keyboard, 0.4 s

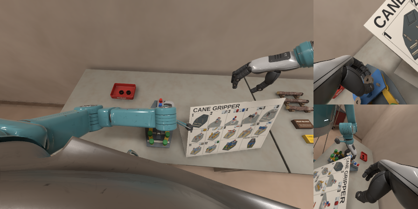R 317 313 276, 0 100 1, -89 0 45, 44, tips 15 17 124, 24 76 125, 7 76 125. L 55 517 260, 0 100 0, -11 0 -99, 22, tips 15 -27 124, 24 -64 125, 6 -65 125. Base. Head 16 57. Camera 1425, 0 84 54, 100 0 0

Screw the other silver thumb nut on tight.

R> x1 L> d3 f14 s5 q2 x15
